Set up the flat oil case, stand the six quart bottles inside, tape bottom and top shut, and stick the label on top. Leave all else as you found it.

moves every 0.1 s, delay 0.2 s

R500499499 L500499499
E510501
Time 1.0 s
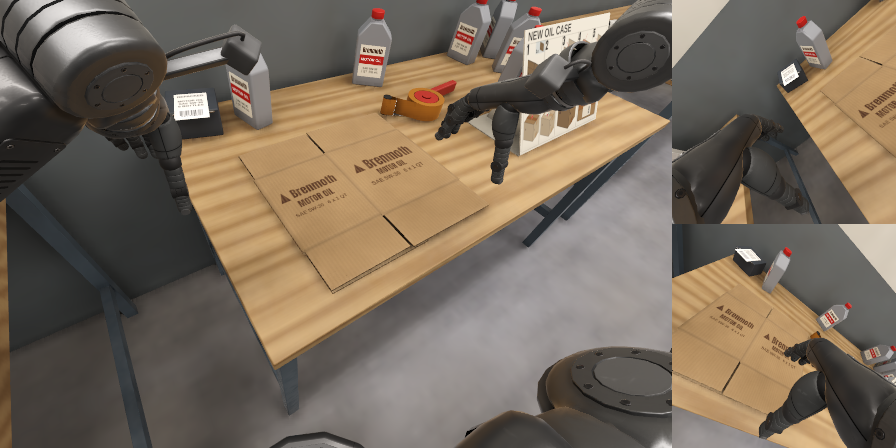C549 R560566348500600500451500587096t515488623i521606624m504606625r487607622l472604602e625515269 L456566325500600500549500413096t515512623i521394624m504394625r487393622l472396602e410555265 E470541

E535502
R499498498 E568505
E593506
E601507
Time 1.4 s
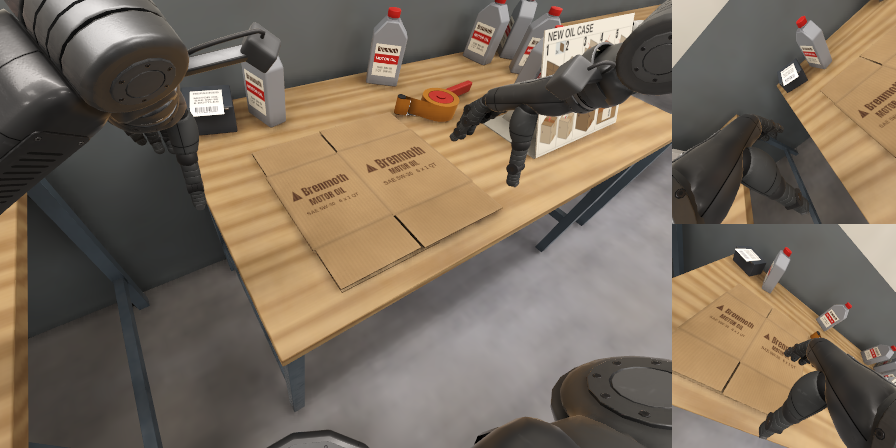C550 R568566343500600500457500590096t515488623i521606624m504606625r487607622l472604602e628515260 L463566328500600500543500410096t515512623i521394624m504394625r487393622l472396602e413555272 E474542

E586506
E555504
hold
hold
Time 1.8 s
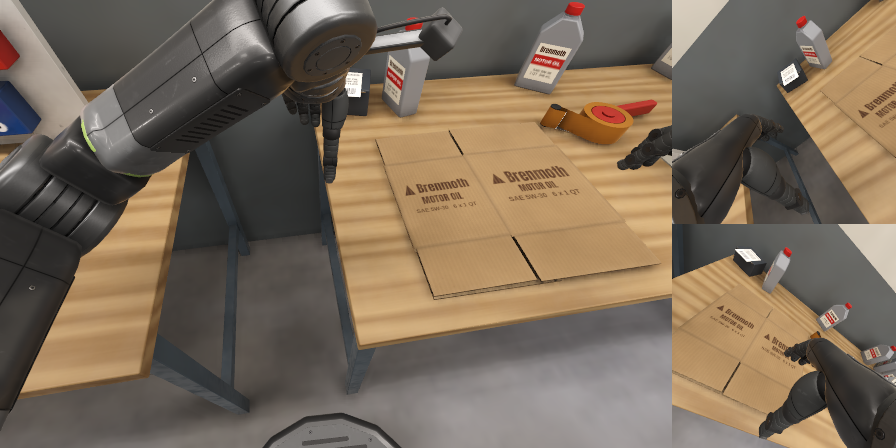C552 R607565310500600500494500600096t515488623i521606624m504606625r487607622l472604602e631515211 L504565336500600500506500400096t515512623i521394624m504394625r487393622l472396602e436554303 E497543

hold
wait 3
L498498499
R499495499e502500499 L498494498e501496499
R499489498e503497499 L499488498e502492497
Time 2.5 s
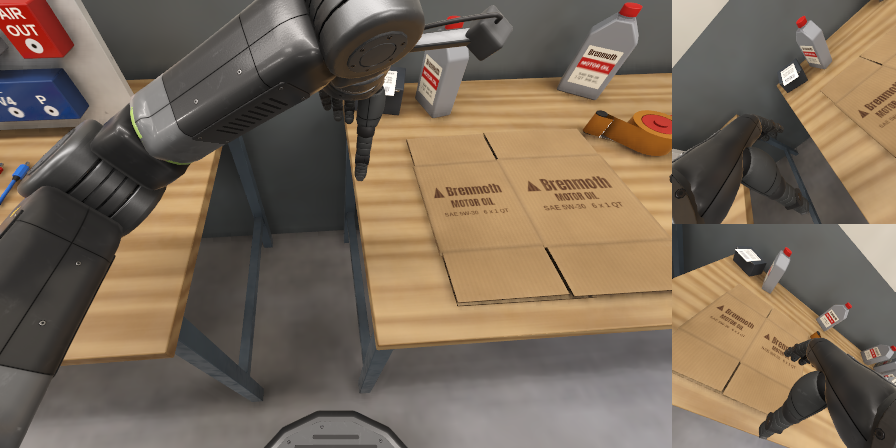C553 R611565304500600500500500600096t515488623i521606624m504606625r487607622l472604602e630515204 L510565336500600500500500400096t515512623i521394624m504394625r487393622l472396602e441554307 E500543

R499482498501500500500e505492499 L500482498501500500500e503487494
R499477498e506488499 L499477498e504483491
R499472498e507485501 L499472498e505480490
R499468499e507484502 L499468498e506477491
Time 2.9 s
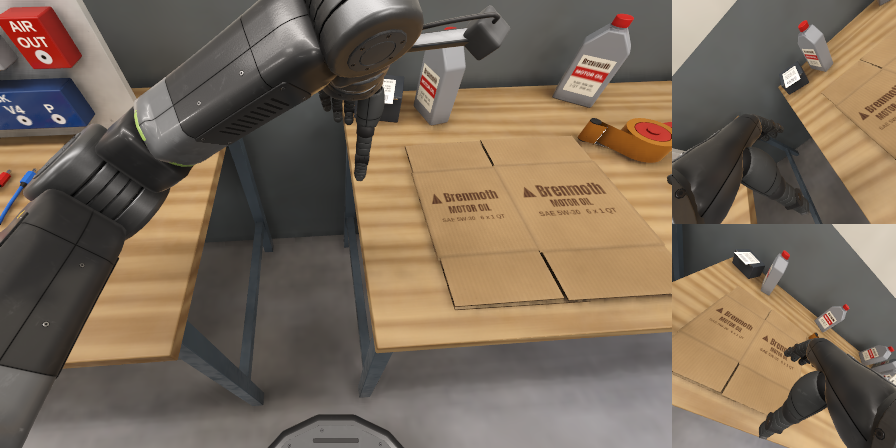C552 R611565306500600500500500600096t515488623i521606624m504606625r487607622l472604602e631518206 L510564338500600500500500400096t515512623i521394624m504394625r487393622l472396602e441556308 E500543

R499470500e506484502 L499472499e505478491
R499474500e505484502 L499475500e504479492
R499477500e505485501 L499477500e503480492
R499477500e504485501 L499477500e503480492
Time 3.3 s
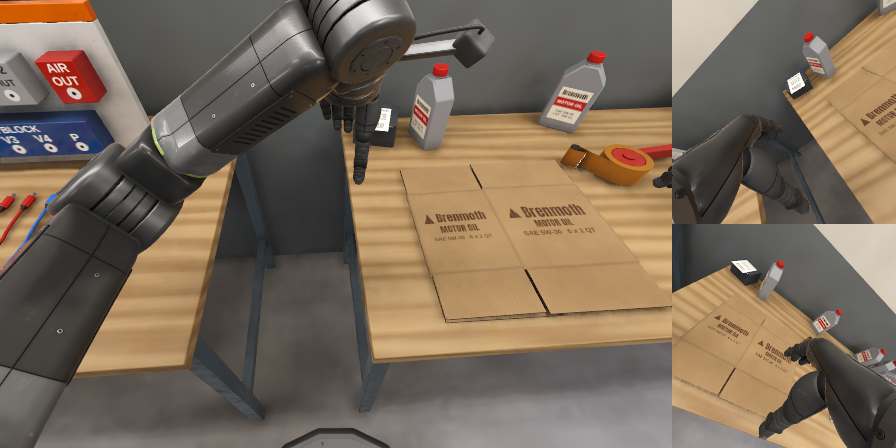C549 R611565312500600501500499600096t515488623i521606624m504606625r487607622l472604602e633523212 L510565343499600500500500400096t515512623i521394624m504394625r487393622l472396602e443559310 E500543

R498476499e504484501 L499477499e503479493
R499477499e504484501 L499478499e503480493
R499476500e504483501 L499477500e503479493
R499476500e503483502 L499476500e503478493
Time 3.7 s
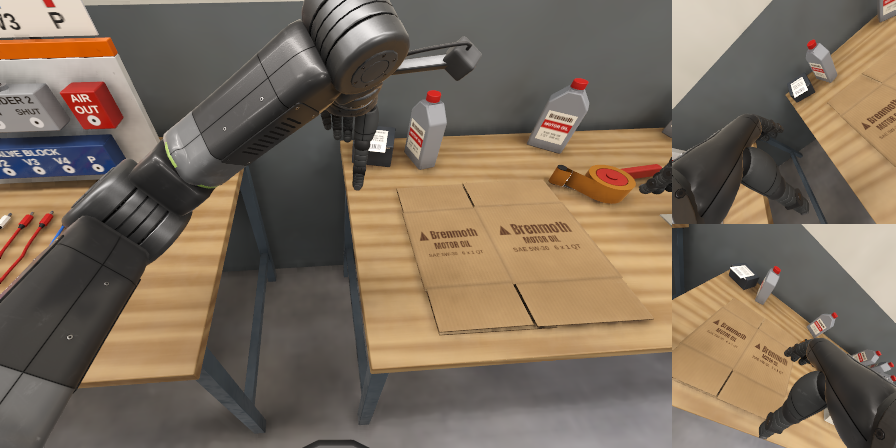C547 R611567316500600500500500600096t515488623i521606624m504606625r487607622l472604602e635527217 L510566348500600501500501400096t515512623i521394624m504394625r487393622l472396602e444561312 E500543

R499474500e503482502 L499475500e503478494
R498475500e503483502 L499476500e504479495
R498476500e502483502 L499477500e504480495
R498477500e502483502 L499478500e504481495
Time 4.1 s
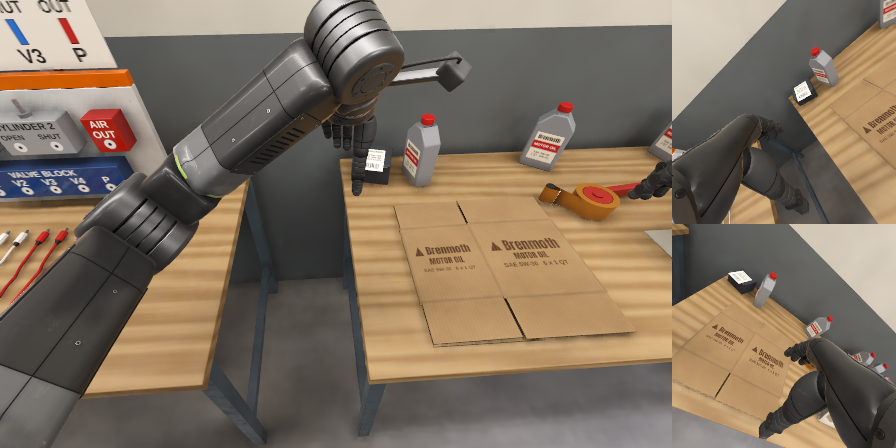C545 R611568320500600500500500600096t515488623i521606624m504606625r487607622l472604602e636531222 L510567352500600501500501400096t515512623i521394624m504394625r487393622l472396602e445563313 E500543

R499477500e502482502 L498477500e504480496
R499476500e502481502 L498476500e504480496
R499476500e502480502 L499476499e505480496
R499475500e501479502 L499476500e506481496
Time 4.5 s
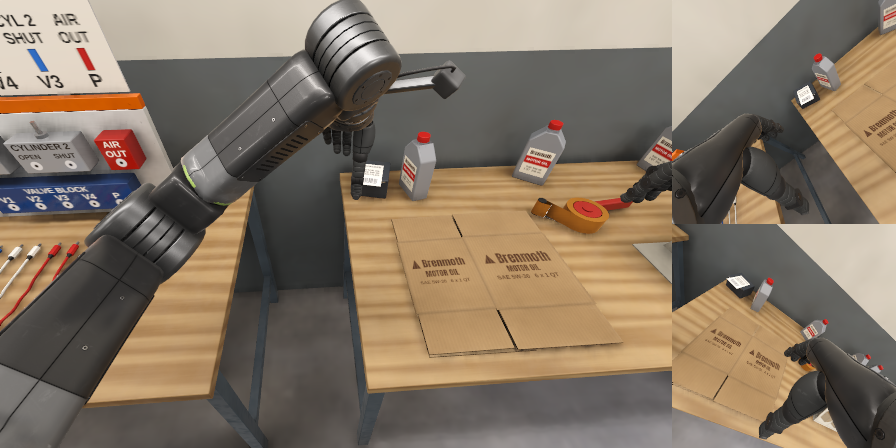C544 R611569323500600500500500600096t515488623i521606624m504606625r487607622l472604602e637534225 L510569355499600501500501400096t515512623i521394624m504394625r487393622l472396602e446565314 E500543

R499478500e501477501 L499479500e506483496
R498482500e500479501 L499483500499500500500e505487497
R498488500e500485500 L499489499e506494497
Re500494501 Le506501498
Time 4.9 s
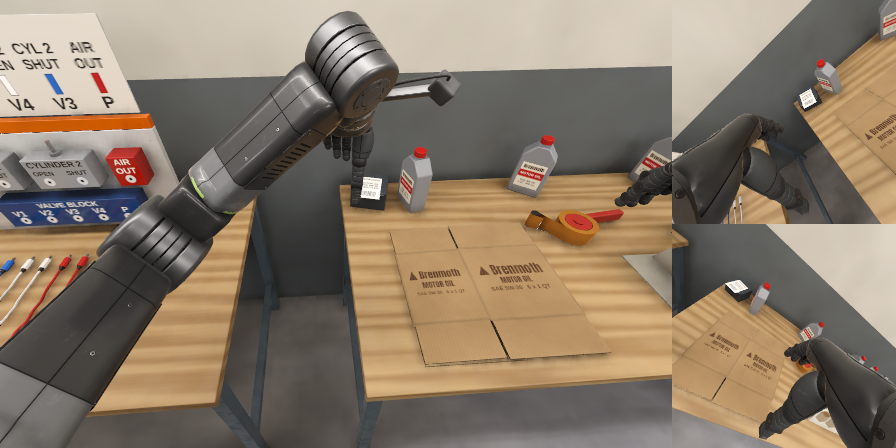C543 R611571325500600500500500600096t515488623i521606624m504606625r487607622l472604602e638536227 L510570356500600501500501400096t515512623i521394624m504394625r487393622l472396602e447568314 E500543

hold
R499498499
hold
hold
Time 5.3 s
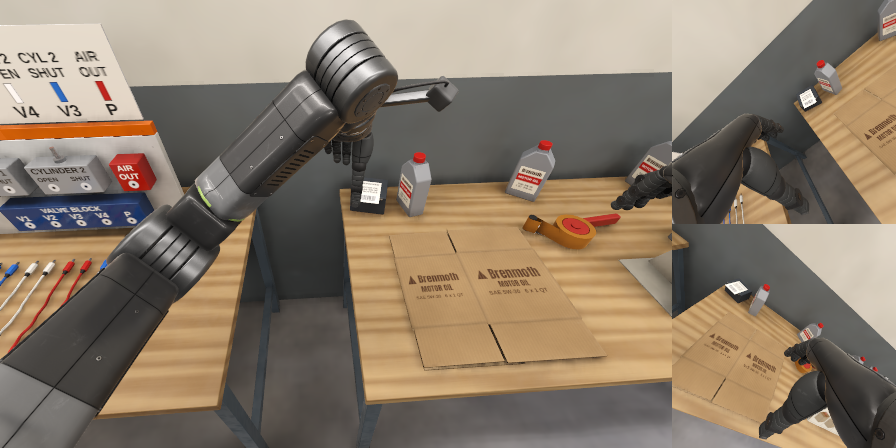C543 R611572325500600500500500600096t515488623i521606624m504606625r487607622l472604602e638536227 L510572356500600500500500400096t515512623i521394624m504394625r487393622l472396602e449570313 E500543

Lt504500500i500497499m500501500r500501500l500501500
Lt522486500i502490496m500516501r500511501l500512506
Lt522477501i502492496m500519501r499519503l498516507
Lt516461500i503492496m499515502r497520502l496517506
Lt508466500i502492496m499519498r497519500l497518504
